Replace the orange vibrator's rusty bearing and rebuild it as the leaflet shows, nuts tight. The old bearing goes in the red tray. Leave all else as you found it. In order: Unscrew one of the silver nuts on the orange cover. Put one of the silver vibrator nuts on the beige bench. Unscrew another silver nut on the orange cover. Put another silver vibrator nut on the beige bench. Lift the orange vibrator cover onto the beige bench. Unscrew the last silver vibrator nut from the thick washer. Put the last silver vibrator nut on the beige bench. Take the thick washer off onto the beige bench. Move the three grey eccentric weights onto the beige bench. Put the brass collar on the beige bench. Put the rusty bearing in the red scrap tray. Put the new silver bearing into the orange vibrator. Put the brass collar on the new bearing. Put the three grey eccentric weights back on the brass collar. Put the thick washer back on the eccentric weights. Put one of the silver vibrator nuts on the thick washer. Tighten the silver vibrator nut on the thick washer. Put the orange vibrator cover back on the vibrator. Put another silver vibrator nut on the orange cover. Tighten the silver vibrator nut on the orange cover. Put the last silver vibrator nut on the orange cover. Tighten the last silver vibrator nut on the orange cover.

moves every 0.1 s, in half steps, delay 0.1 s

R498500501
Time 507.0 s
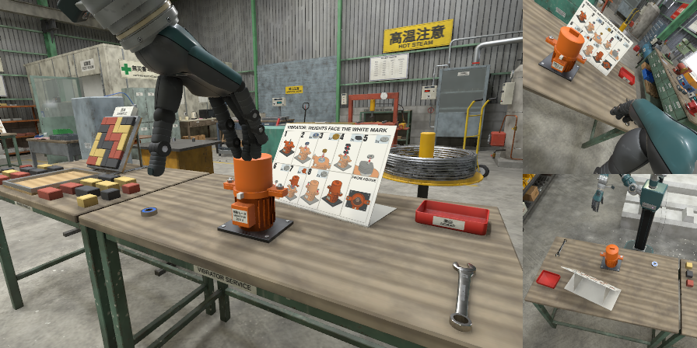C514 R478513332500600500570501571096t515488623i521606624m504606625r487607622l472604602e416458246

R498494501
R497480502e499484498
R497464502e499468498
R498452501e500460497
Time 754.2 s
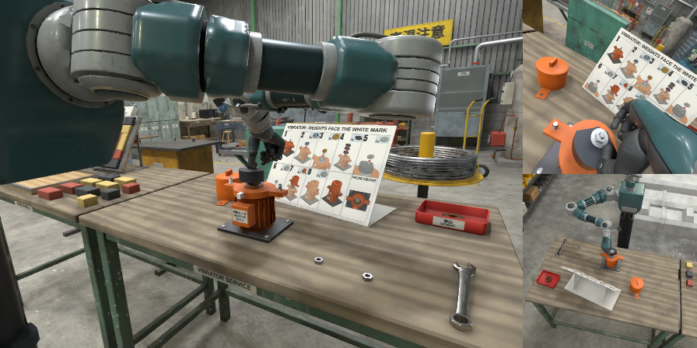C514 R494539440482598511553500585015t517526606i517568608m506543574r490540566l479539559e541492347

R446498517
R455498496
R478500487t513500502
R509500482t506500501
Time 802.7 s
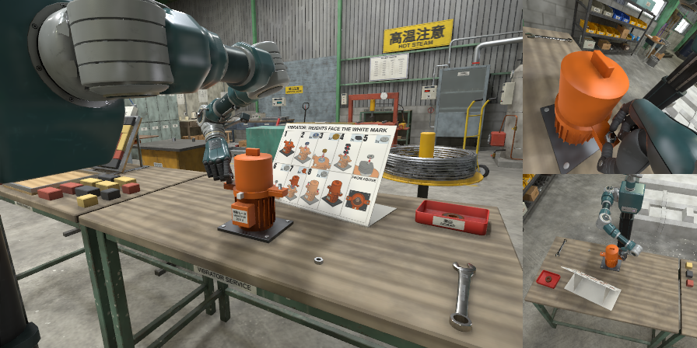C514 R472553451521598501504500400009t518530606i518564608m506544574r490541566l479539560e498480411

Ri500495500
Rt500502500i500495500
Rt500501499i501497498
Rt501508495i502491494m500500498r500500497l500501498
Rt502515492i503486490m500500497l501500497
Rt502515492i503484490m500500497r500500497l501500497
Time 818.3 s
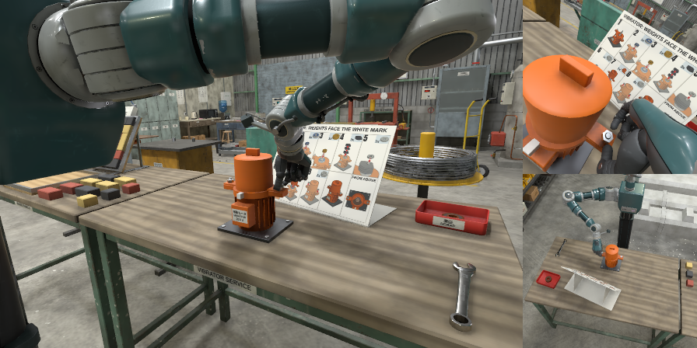C514 R508552428481598508541500591015t517526606i517568608m507544574r490540566l479539560e542475332

R512498508502500499500
R505498522
R478500529
R451500525e500496547
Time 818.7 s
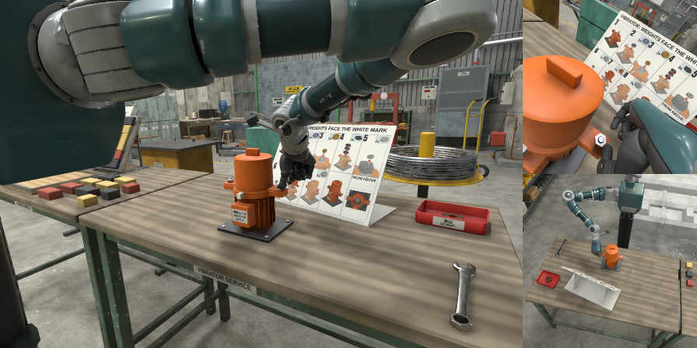C514 R511551430481598509542500591015t515525606i517568608m507544574r490540566l479539560e542474332

R442498496t505500501
R449500467t508500501
R494500458t508501500
R540500467t502500500
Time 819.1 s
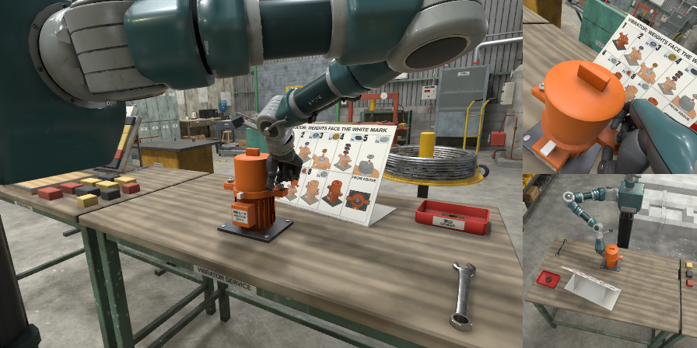C514 R502552428481598509541500591015t516526606i517568608m507544574r490540566l479539560e542475335

R549498503
R532502536t499500500i500496498
R490500547
R453500534e501492551
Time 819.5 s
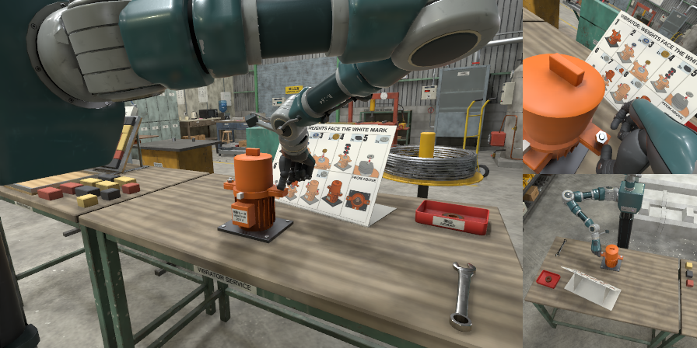C514 R511552430481598509541500591016t516525607i517568608m507544574r490540566l479539560e542475331

R442496496
R450498466t508502500
R498498454t506502499
R541498465t502501500
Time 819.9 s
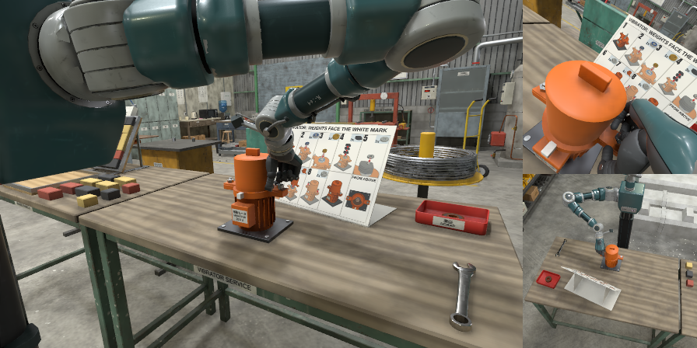C514 R502552428481598509541500591015t516526606i517568607m507544574r490540566l479539560e542475336

R551500505t501500500e499510474
R537502535
R489500546i500499500
R450498534
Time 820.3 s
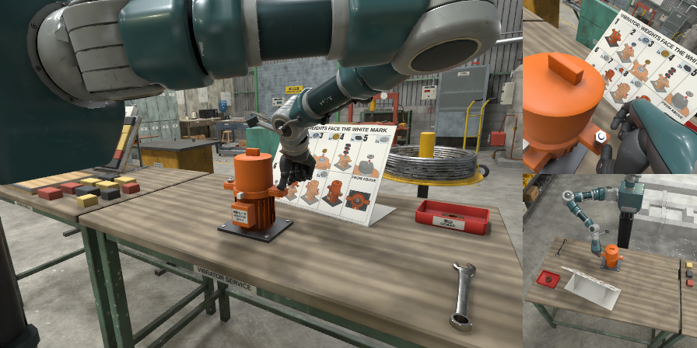C514 R511552430481598509541500591015t517526606i517568607m507544574r490540566l479539560e542476331

R441498498
R448500466t508499501
R491498458t509500500
R539500465t502500500
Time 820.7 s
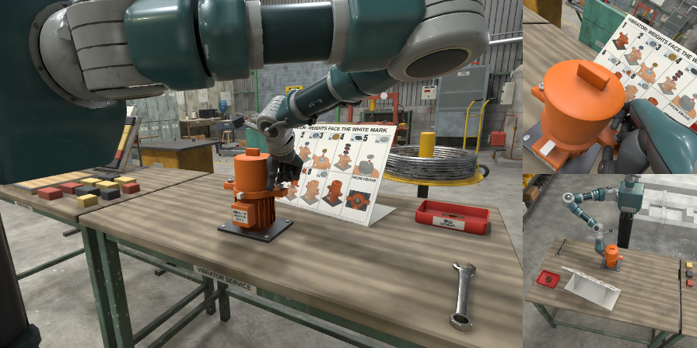C514 R502552428481598509541500591015t516526606i517568608m507544574r490540566l479539560e542477334

R552500503
R541502534
R492498546e502490553
R452498533e501492554
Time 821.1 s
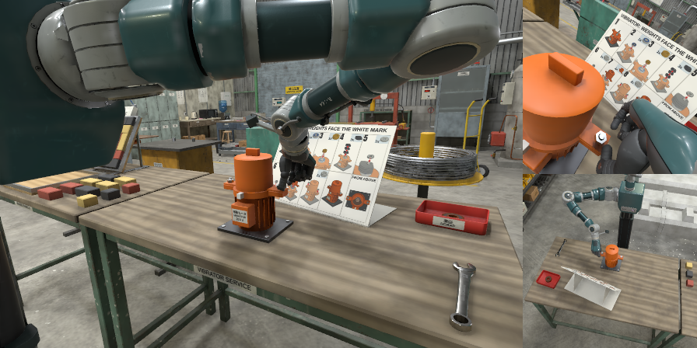C514 R511552430481598509541500591015t517526606i517568608m507544574r490540566l479539560e542477330

R441496498e500500518
R448500466t507500501e499508480
R494500458t509500500e499508446
R540500467t502500500
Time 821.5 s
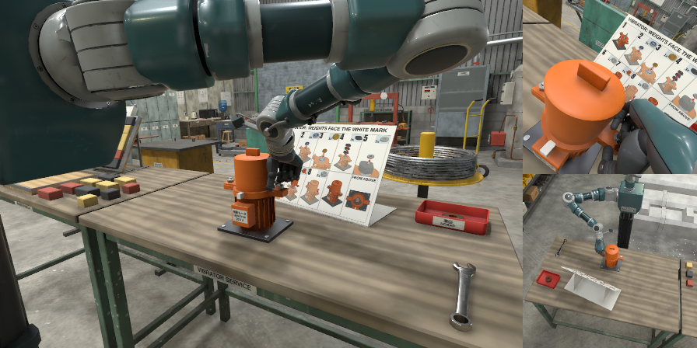C514 R502552428481598509541500591015t516526606i517568608m507544574r490540566l479539560e542477335

R551500502
R534502534
R489498549
R452500533
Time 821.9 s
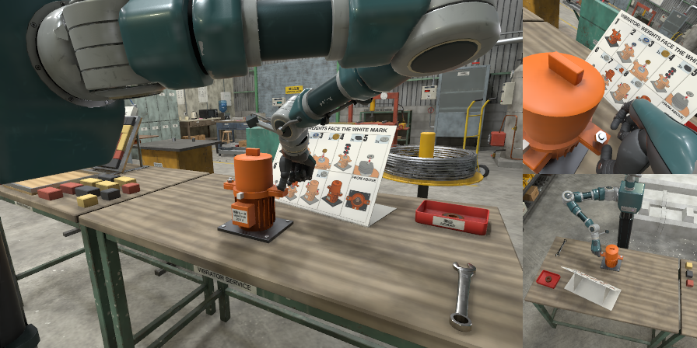C514 R511552430481598509541500591015t517525606i517568608m507544574r490540566l479539560e542477331

R441498495
R448500466t510500501
R494498458t509500500
R540500467t502500500
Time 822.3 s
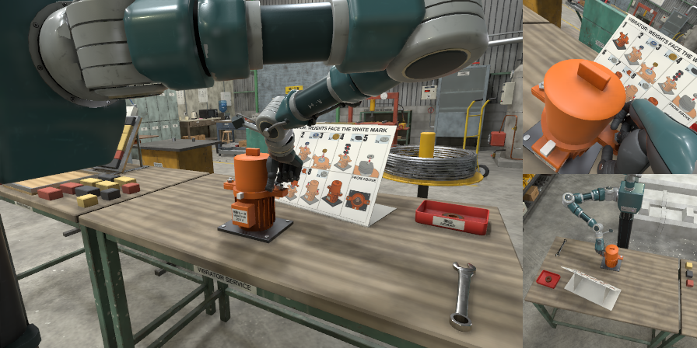C514 R502552428481598509541500591015t517526606i517568608m507544574r490540566l479539560e542478334

R549500503t499500500e499488480
R534502534
R490498547
R453498534
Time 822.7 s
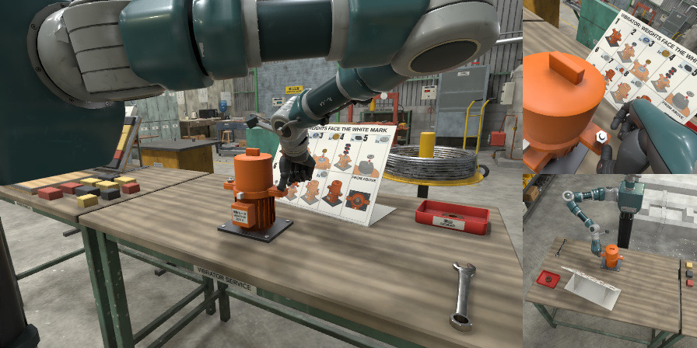C514 R511552430481598509541500591015t516525607i517568608m507544574r490540566l479539560e542476331

R442496496
R453496466
R500500456t505501499
R541500465t501500500
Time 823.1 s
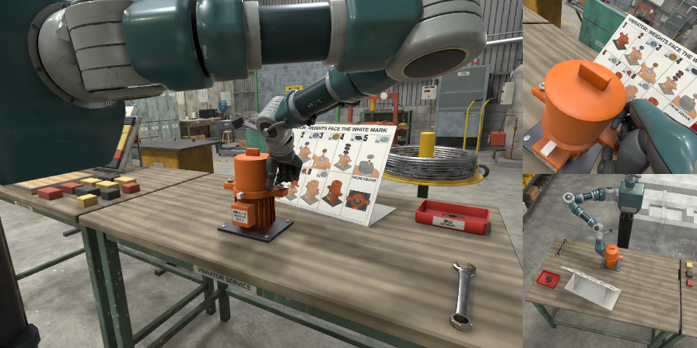C514 R502552428481598509541500591015t517526607i517568608m507544574r490540566l479539560e542478335

R549500503e499490483
R534502534
R487500547
R452500533
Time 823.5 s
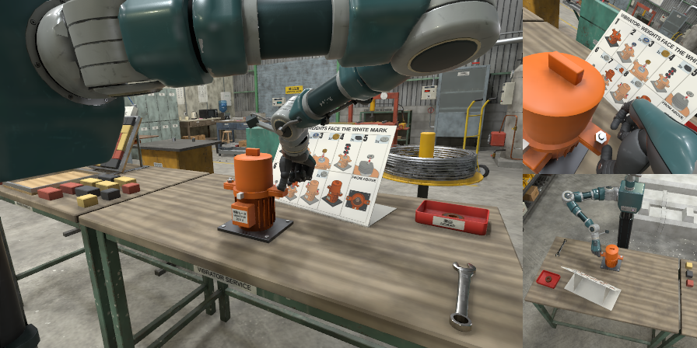C514 R511552430481598509541500591015t517525607i517568608m507544574r490540566l479539560e542476331

R442496496
R453498466t507501500
R501500457t504501499
R540498464
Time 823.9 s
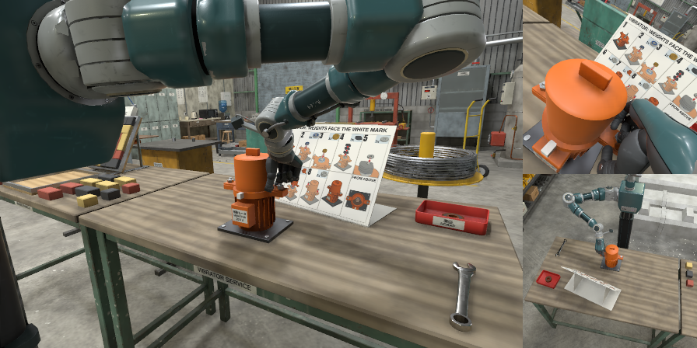C514 R502552428481598509541500591015t517526607i517568608m507544574r490540566l479539560e542478335

R544498490t501500500
R526502509t499500500e499488506
R495500522e502490527
R475498521
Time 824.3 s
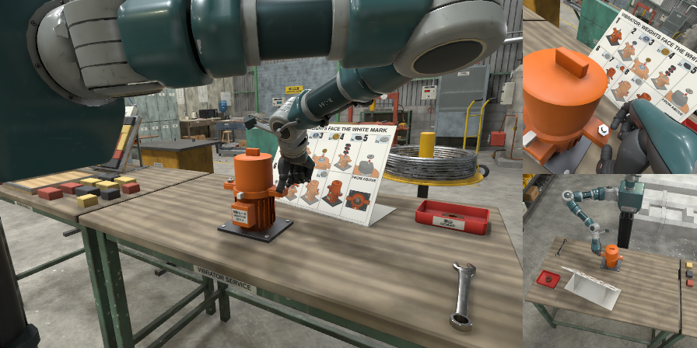C514 R510552427481598509541500591015t517526606i517568608m507544574r490540566l479539560e542477328

R476498509
hold
hold
hold
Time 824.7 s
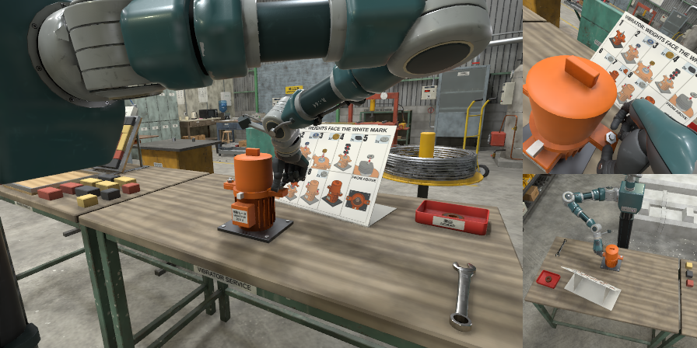C514 R506552429481598509541500591015t517526606i517568608m507544574r490540566l479539560e542477333

R503498497
R509498495
R514498491
R515498493
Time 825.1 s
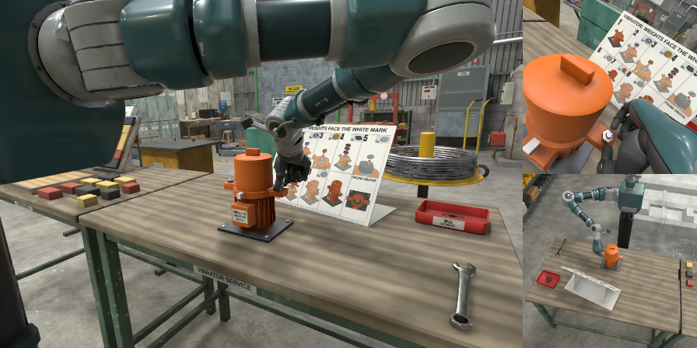C514 R508552428481598509541500591015t517526606i517568608m507544574r490540566l479539560e542477331

R514498507
R506498523
R477498532
R451500523
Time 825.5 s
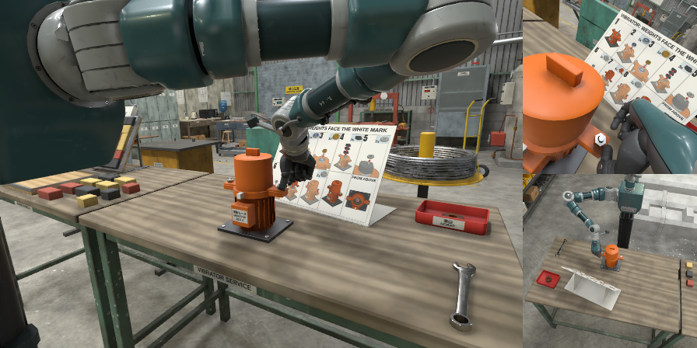C514 R511552430481598509542500591016t516525606i517568608m507544574r490540566l479539560e542476331

R442498494500500500500t505502500
R452498467t508502500
R500500456t504502500
R541500465t501500500
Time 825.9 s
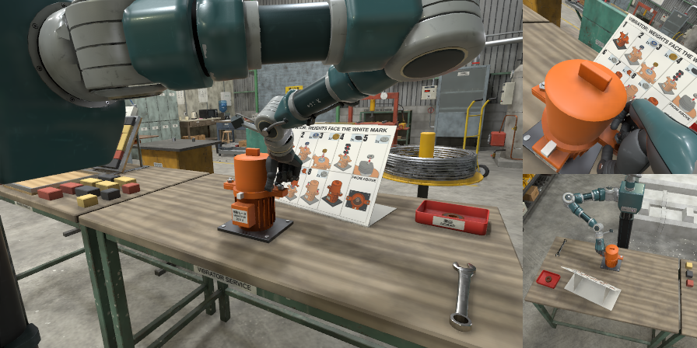C514 R502552428481598508541500591015t517526606i517568608m507544574r490540566l479539560e542478335

R551500502e497492484
R535502533e500486528
R490500547
R453500534
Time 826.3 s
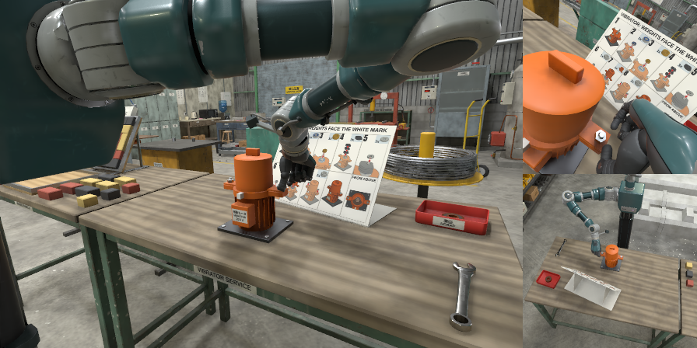C514 R511552430481598509542500591015t517526606i517568608m507544574r490540566l479539560e542476331

R442496496
R452498468t507501500
R501500457t504501500
R541500465t501500500
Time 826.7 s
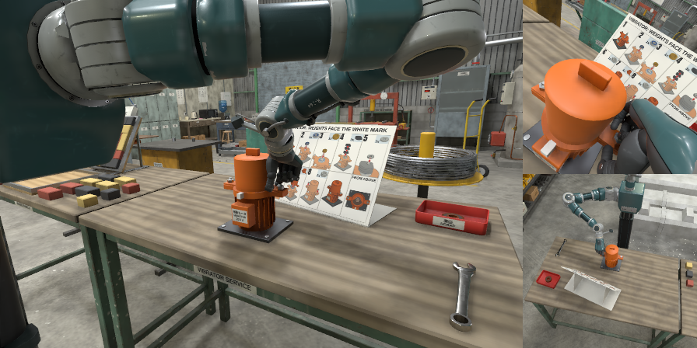C514 R502552428481598508541500591015t516526606i517568608m507544574r490540566l479539560e542477335

R550500500
R534502534
R489498549
R453498534e501494551
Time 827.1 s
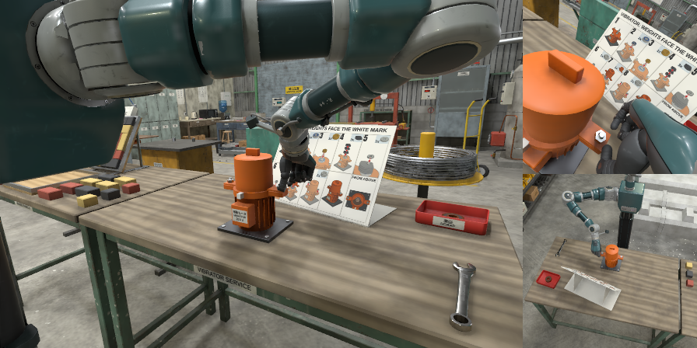C514 R511552430481598509542500591015t517525606i517568608m507544574r490540566l479539560e542477331

R442496496
R452498468t507501500
R500502456t504501500
R541500465t501500500
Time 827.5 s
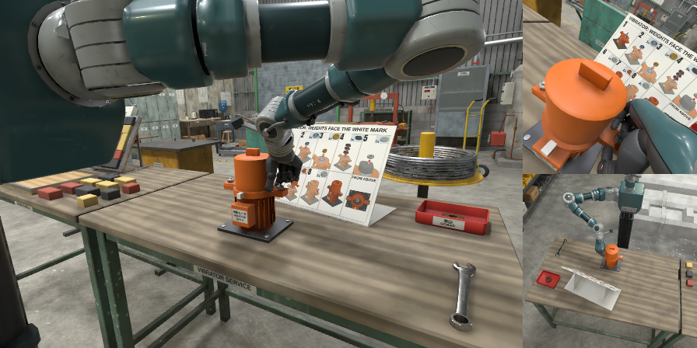C514 R502552428481598508541500591015t516526606i517568608m507544574r490540566l479539560e542477335

R551500502
R534502534
R490498547
R452498533
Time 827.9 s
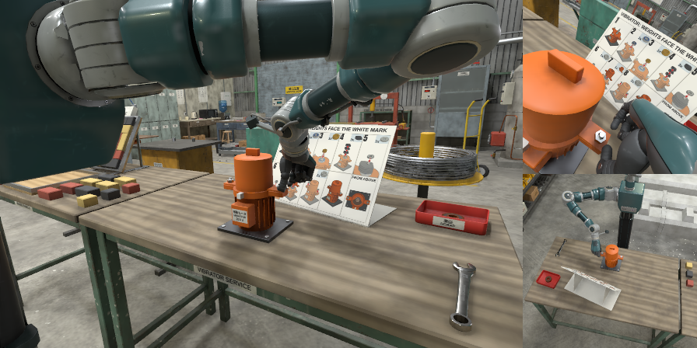C514 R511553430481598509542500591015t517525606i517568608m507544574r490540566l479539560e542477331

R442496496e500502516
R452500468t507501500e500504479
R501502457t504501500e499500446
R541500465t501500500
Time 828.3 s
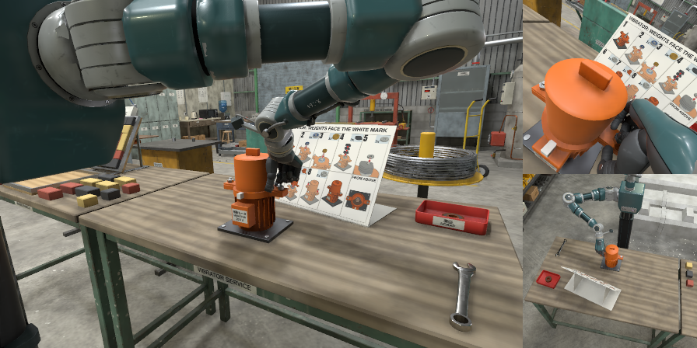C514 R502553428481598508541500591015t516526606i517568608m507544574r490540566l479539560e542477335

R551500502
R535500533
R490498547
R453498537
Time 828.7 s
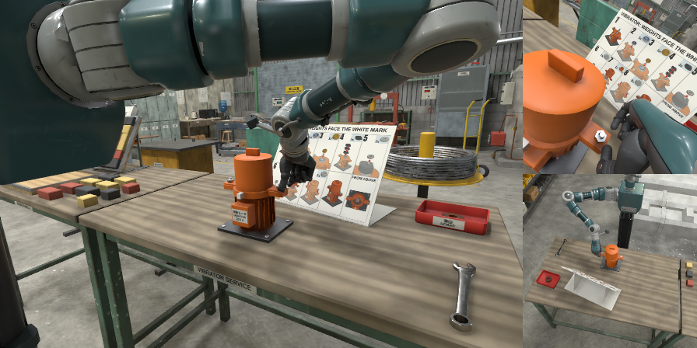C514 R511553430481598509542500591016t517525607i517568608m507544574r490540566l479539560e542477331

R451498510t503502500
R465500493t507502499
R496502483t504502499
R519500479t501500500
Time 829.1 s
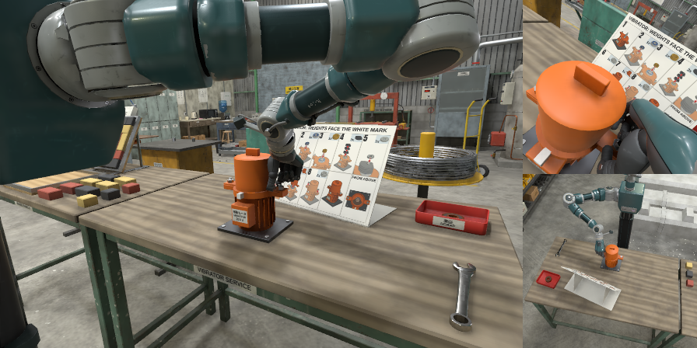C514 R503553431481598508541500591015t517526606i517568608m507544574r490540566l479539560e542477337

R518498485
hold
R497498500
hold
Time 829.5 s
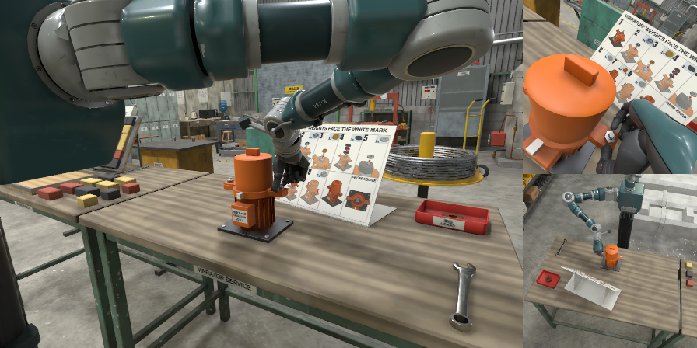C514 R506552428481598509542500591015t518526607i517568608m507544574r490540566l479539560e542477332

R497500500500498500500
R497500500500492500500
R497500500500486500500
R497498500500476500500e499482496
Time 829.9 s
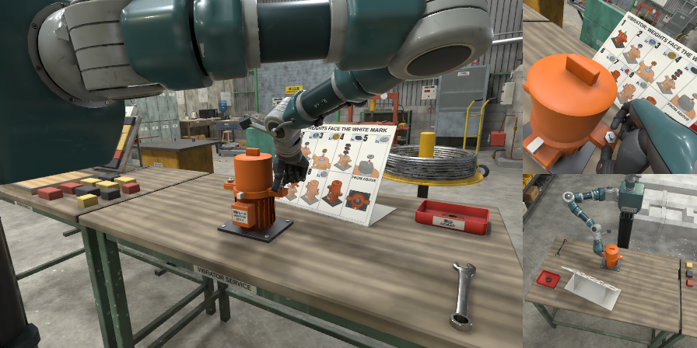C514 R506553429481598508538500592015t518526607i517568608m507544574r490540566l479539560e542477332

R496500501499466498500
R496498501500464500500e499488498
R496500501500464500500e500500494
R498498501502472499500
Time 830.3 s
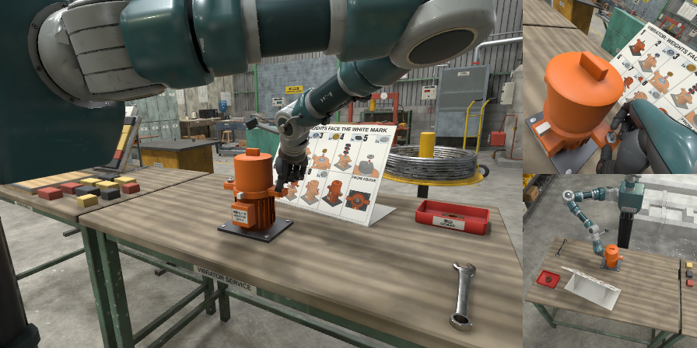C514 R506553429479598503516501599015t518526607i517568608m507544574r490540566l479539560e542474332

R497498500502480499500
R494500500500490500500
R496500501500496500500
hold
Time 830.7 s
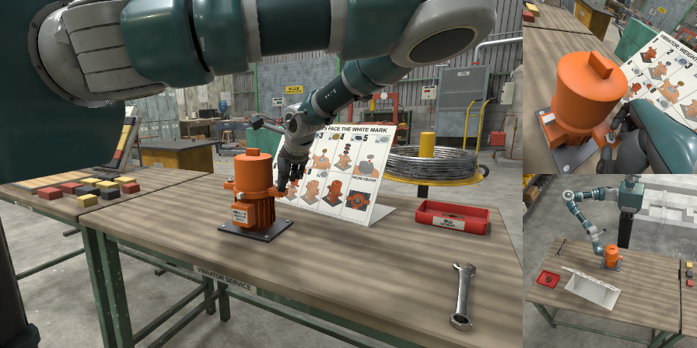C514 R506553429480598501503500600015t518526607i517568608m507544574r490540566l479539560e542474332

Rt500503500i500497500
Rt500505500i501495500
Ri501495500
Rt500503500i501495500
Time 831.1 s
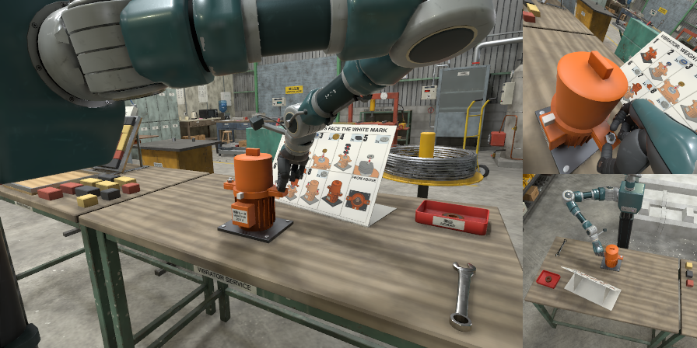C514 R506553429479598501503500600010t518529607i518564608m507544574r490540566l479539560e542474333

Rt500502500i500495500
Rt499497500i500495500
Rt500498500i500499500
Rt501506497i501495497m499500499r500500499l500500499
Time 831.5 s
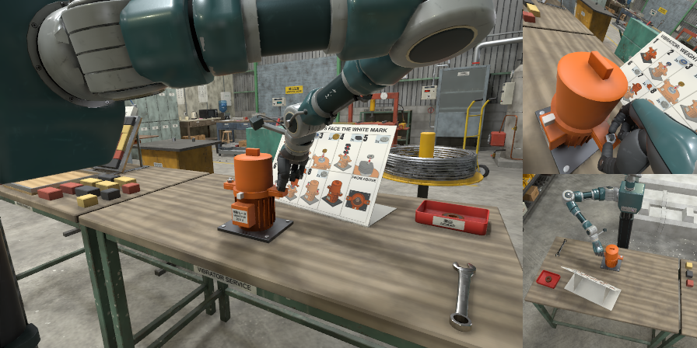C514 R506553429479598501503500600008t517529607i518559608m507544574r490540566l479539560e542474332

Rt501514494i502489493m500500497r500500497l500500497
Rt502518491i503485490
R497498497500502500500t502516492m500500497r500500497l501500497
R497500497500516500500t502517491i504482489m500500497r500500497
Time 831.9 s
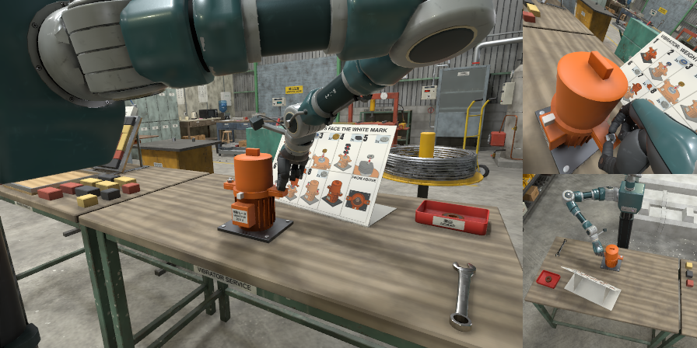C514 R506553429479598501503500600005t518532606i519559608m507544571r490540563l479539557e542474333

R496500498500530500500m500500497l501501498
R496500498500536500500m500500497r500500497l500500498
R496500498500538500500
R497502497500540500500m500500497r500501497l500500498
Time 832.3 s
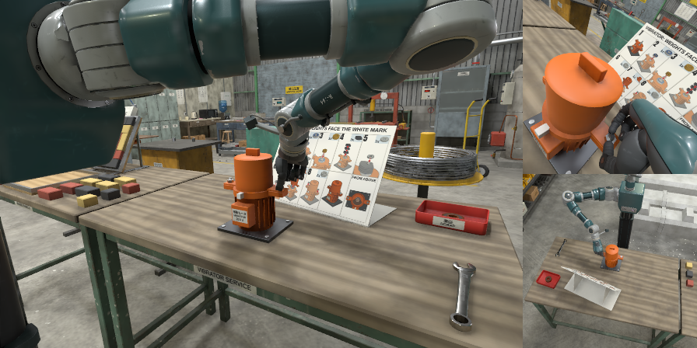C514 R506552429480598505523500597005t517532607i518560609m507544567r490540560l479540554e542476331

R499502498500538500500
R499502498499524498500
Rm500501498r500501498l500501498
hold
